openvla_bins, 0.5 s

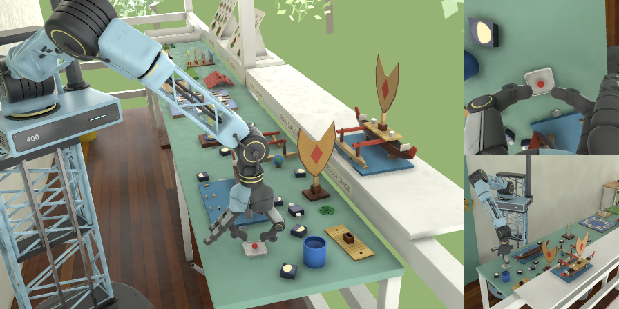R 58 227 1256, 6 90 43, -98 -3 19, 32, tips 0 -29 158, 30 119 162, 0 27 160, -30 119 162. Camera 781, -6 -90 -43

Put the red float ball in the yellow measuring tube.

129 140 134 128 128 128 43 128 128 128 128 128 128 128 125 128 128 128 128
